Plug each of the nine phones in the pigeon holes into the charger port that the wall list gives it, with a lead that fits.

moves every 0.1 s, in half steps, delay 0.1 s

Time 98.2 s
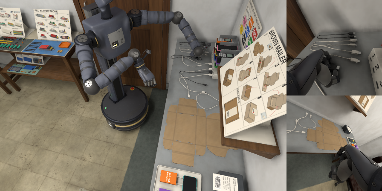C551 R496709444500600500569500427012t517528606i517566608m506544574r490540566l478539560e414680417 L607757564541590516536500407013t518473606i517433608m506457574r490460565l479461559e555671582

hold
Lt498500501
hold
Lt497500501
Lt498495501i500504501
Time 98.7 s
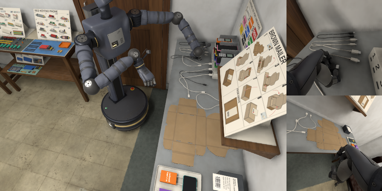C551 R496709444500600500569500427012t517528606i517566608m506544574r490540566l478539560e414680417 L607757564541590515535500406013t519472606i518433607m506457574r490460566l479461559e555671582

hold
Lt499496500i500505500
Lt499497499i501505500
Li500505500
Lt499499499i501503499
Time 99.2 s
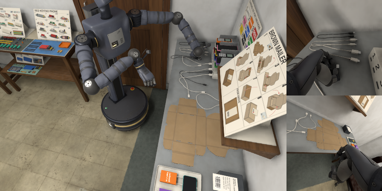C551 R496709444500600500569500427012t517528606i517566608m506544574r490540566l478539560e414680417 L607757564541590515535500406007t519469606i518438608m506457574r490460566l479461559e555671582

Lt500490495i502510495m500500498r500500497l500499498
Lt501482491i504517491m500500497l501500497
Lt501481490i503517490m500500497r500500497l501499497
Li503517491m500500497r500500497l501499497
Lt500482490m500500497r500500497
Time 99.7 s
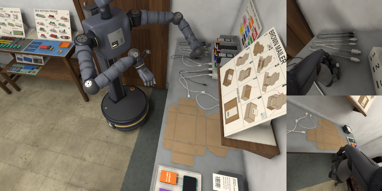C551 R496709444500600500569500427012t517528606i517566608m506544574r490540566l478539560e414680417 L607757564541590515535500406003t520467605i519441606m506457571r490460563l479461556e555671581

Lt500482490m500500497r500500497l500500498
Li502517491m500500497r500500497l500500498
hold
L502504501500502500500t499481489i502518490m500500497r500499497l500499498
L506504501500508500500
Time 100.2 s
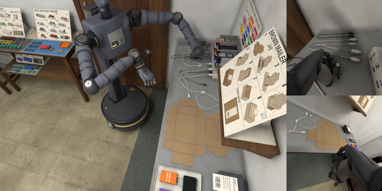C551 R496709444500600500569500427012t517528606i517566608m506544574r490540566l478539560e414680417 L607757564541590515535500406002t520466606i519441606m506457566r490460559l479460553e555671581

L512502499500512500500
L516500498500514500500t500481489m500499498r500499499l500499499
L516498498500516500500
L516498498500516500500
L516498496500516500500t501483490i503516491m500499499r499499499
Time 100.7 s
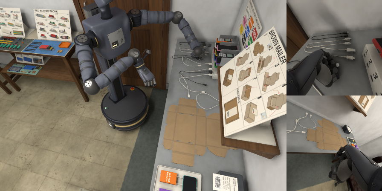C551 R496709444500600500569500427012t517528606i517566608m506544574r490540566l478539560e414680417 L610757563542590510523500403003t519466606i519441607m506456563r490458557l478458551e555670583

L514500497500516500500t500488493i502512494m500499499l500499499
L514500497500516500500t499492496i501509497
L514500499500514500500r500499499
L514502499500514498500
L514502497500516498500i502509495r500499500l501501500
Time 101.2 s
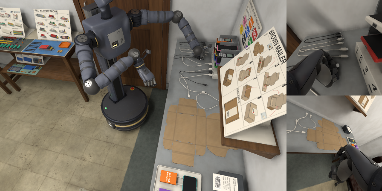C551 R496709444500600500569500427012t517528606i517566608m506544574r490540566l478539560e414680417 L614757562543590504510500400004t518467606i518441608m506455562r490457555l478457550e554670584

L514502497500516500500t500489495i502511495
L516504498500516500500t500490495i502510495
L516504498500516500500t500489495i502511495
L514504499500514500500t501487494i503512494
L514504499500512500500t501485492i503514492
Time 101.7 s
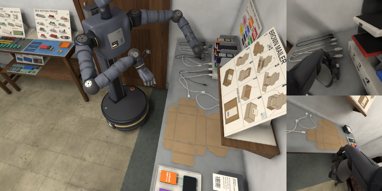C551 R496709444500600500569500427012t517528606i517566608m506544574r490540566l478539560e414680417 L618757561543590498495500400004t518467606i518441608m506455562r490457556l478458550e554669586

L510504498500508500500t501483491i502516491
Lt501481489i501518489
L500504500t502480488i504519488
Li503519488
Lt501486492i502514492
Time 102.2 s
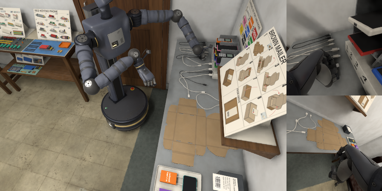C551 R496709444500600500569500427012t517528606i517566608m506544574r490540566l478539560e414680417 L619757561543590495490500401003t519466606i518441607m506455562r490457556l478458550e554669587

L500506500t500496498i501504498
L500508500t499501500i500499500
Lt499502501i499498500
Lt499504501i500497500
Lt499505501i500495501m500500501
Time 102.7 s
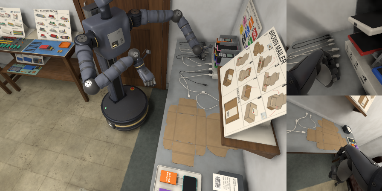C551 R496709444500600500569500427012t517528606i517566608m506544574r490540566l478539560e414680417 L619757561544590495490500401006t519467606i519439607m506455562r490457556l478458550e554669587

Lt498507502i499493501m500501505r500501502l500501503
L492506502499502496500t498508502i498493501m500501506r500502506
L486506503500504490500t497507501i498494501m500500506r500502504l501502506
L482508504499504488500t497506501i498496501m500500506r500502506l500501503e498494511
L482508504500504490500t498502500i499498500m500501506r500501506l501501506
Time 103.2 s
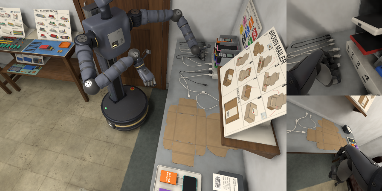C551 R496709444500600500569500427012t517528606i517566608m506544574r490540566l478539560e414680417 L618757561548588494488500401016t519475606i518432607m506456569r490459561l479460555e554669589

Lt499495499i500504499m500501503r500500504l500500503
L494508501t500488496i502511496m500500498r500499500l501500500
Lt501481493i503517492m500500497r500500497l500500498
Li502513494m500500497r500500497l500500498
Lt498505501i499494503m500500502r500501504l500500502
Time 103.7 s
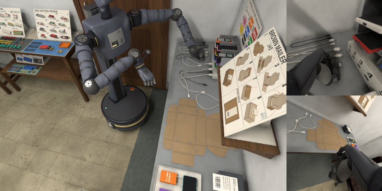C551 R496709444500600500569500427012t517528606i517566608m506544574r490540566l478539560e414680417 L616757561550586493486500401005t519468604i518439605m506457570r490459562l479460556e554668590

Lt497507502i498492504m500501503r500501504l499500503
L499506502t497508503i499491504r500501503l500500503
L499508502t497506503i499496502m500500502r500500503l500500504
L499506502
L499498502m500499501r500499503
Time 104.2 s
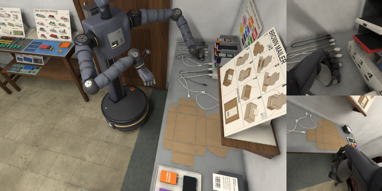C551 R496709444500600500569500427012t517528606i517566608m506544574r490540566l478539560e414680417 L616757561550586493487500401015t518474607i517432608m506457573r490460565l479461560e553668590

L499496502
L494496501t499500500i500500499
Li500502499r500500499
L496498501t501498499l500500499
Lt501497499
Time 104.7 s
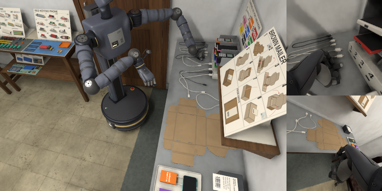C551 R496709444500600500569500427012t517528606i517566608m506544574r490540566l478539560e414680417 L615756562550586493487500401016t516476607i517432608m506457574r490460567l479461562e553667591

Ll500500498
hold
hold
hold
L500500498
hold
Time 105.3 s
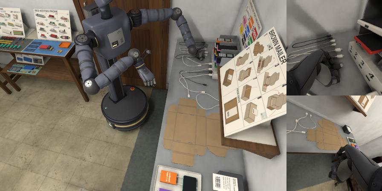C551 R496709444500600500569500427012t517528606i517566608m506544574r490540566l478539560e414680417 L615756562551586493487500401013t517473607i517433608m506457574r490460566l479461559e553667591

hold
hold
L500506500502504500500
L500510500504508499500
L500510500504506499500
hold
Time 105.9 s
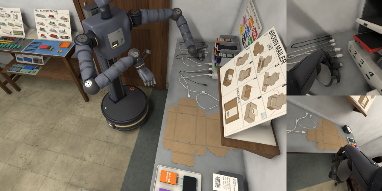C551 R496709444500600500569500427012t517528606i517566608m506544574r490540566l478539560e414680417 L615757561551586493484502401013t518473607i517433608m506457574r490460566l479461559e553667591

hold
hold
Lt499497500i500505500
Li501505500
Lt499497500i501505500
Lt499497500i501505500
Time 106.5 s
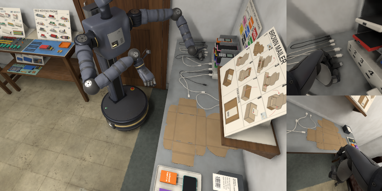C551 R496709444500600500569500427012t517528606i517566608m506544574r490540566l478539560e414680417 L615757561551586493483502401009t518471606i518437608m506457574r490460566l479461559e553668591

Lt499497500i500505500
Lt499502500i500505500
Lt499497499i500504498
Lt500489495i502510494m500500498r500500498l500500498
Lt501481491i504516489m500500497r500500497
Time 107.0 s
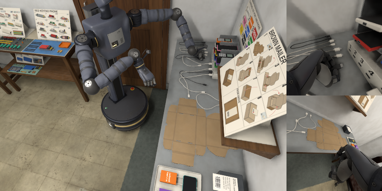C551 R496709444500600500569500427012t517528606i517566608m506544574r490540566l478539560e414680417 L615757561551586493483502401006t519470606i518442608m506457574r490460565l479461559e553668591

Lt501479489i504518488m500500497l501500497
Li504519487m500500497r500500497
Lm500500497r500500497l501499498
Lt500479488i504520487m500500497l500500498
Lm500500497r500500497l500500498
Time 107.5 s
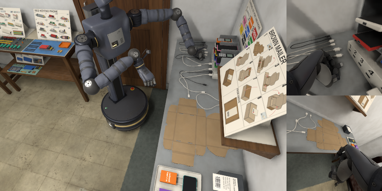C551 R496709444500600500569500427012t517528606i517566608m506544574r490540566l478539560e414680417 L615757561551586493483502401004t520468607i519442608m506456569r490460561l479460555e553668591

hold
Lm500500497r500499497l500499498
L500494502
L500474502m500500497l500499498
L500458500t501481488i504519487m500499498r499499499
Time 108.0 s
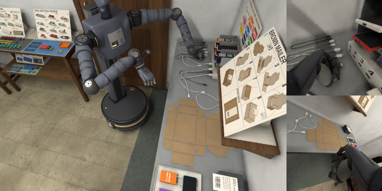C551 R496709444500600500569500427012t517528606i517566608m506544574r490540566l478539560e414680417 L615756561551586494483503401004t519468607i519442609m506456565r491459557l479459553e553667591

L500452500t500485492i503515491m500499498r499499498l500499498
L500464500t499490495i502511494m500499498
Lr500499499
hold
Lr500499500
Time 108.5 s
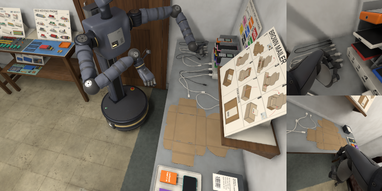C551 R496709444500600500569500427012t517528606i517566608m506544574r490540566l478539560e414680417 L615748561551586493483502401005t519468607i518442609m506455562r490458555l478458550e552664595

hold
hold
L492470494500508500500
L485438489498514500500
L480414486498518500500t501489494i502512493m500500501
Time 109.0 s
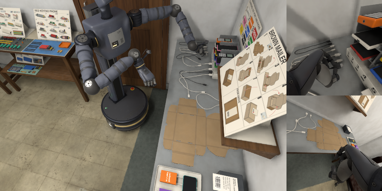C551 R496709444500600500569500427012t517528606i517566608m506544574r490540566l478539560e414680417 L614744560550586491479502402005t518468607i519442609m506455562r490457556l478458550e552663597

L478404485498522500500t501487493i502514491
L477402481498522499500t501485492i503516490
L477402479498522499500t501483490i502518488
L475402473498522500500t502481489i500519487
L474404469500524500500t503479487i503521485
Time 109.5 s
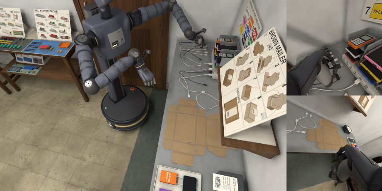C551 R496709444500600500569500427012t517528606i517566608m506544574r490540566l478539560e414680417 L608718555548585480460500408005t518468607i519442609m506455563r490457556l478458550e546658611

L471408464500524500500
L470410460498522499500
L471410457498522499500
L471410457500522498500e500480498
L469410458500522498500t502481488i504519487e503476493
